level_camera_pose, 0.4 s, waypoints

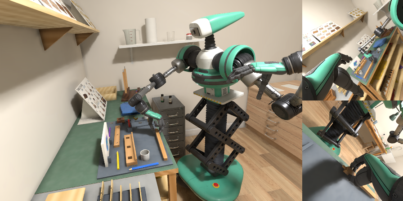R -6 513 887, 4 97 -25, 99 0 16, 12, tips 15 34 124, 23 61 125, 6 61 125, -10 40 61, -21 40 55. L 334 205 627, -43 87 24, 76 49 -43, 96, tips 15 12 123, 21 -106 124, 4 -106 125, -13 -107 122, -28 -104 102. Base. Camera 1315, -3 34 94, 100 8 0
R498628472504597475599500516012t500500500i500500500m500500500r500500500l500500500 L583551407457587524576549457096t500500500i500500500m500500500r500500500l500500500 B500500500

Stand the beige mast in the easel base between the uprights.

R499621472504597475599500516000t503524489i498488495m499487494r500501496l500501497
